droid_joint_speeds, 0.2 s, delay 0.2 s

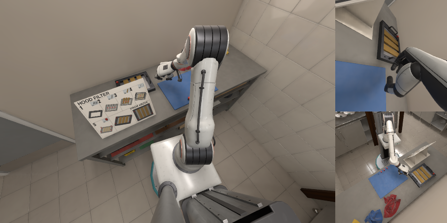R joints 17 32 103 -103 -47 50, 698 -59 946, 35 -13 -93, 37 93 1, 13, tips 24 43 155, 24 91 157, 9 62 105, -14 57 93, -30 56 84. Torso joints 591. Base. Camera 6 136 1640, 47 -15 -87, -31 -95 0

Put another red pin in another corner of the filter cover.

[0.44, -0.11, 0.19, -0.03, -0.19, -0.12, 0.91, 0.000, 0.000, 0.000, 0.000, 0.000, 0.000, 0.000, 0.000, 0.000, 0.000, 0.000, 0.000, 0.000, 0.000, 0.000, 0.000, 0.000, 0.000, 0.00]
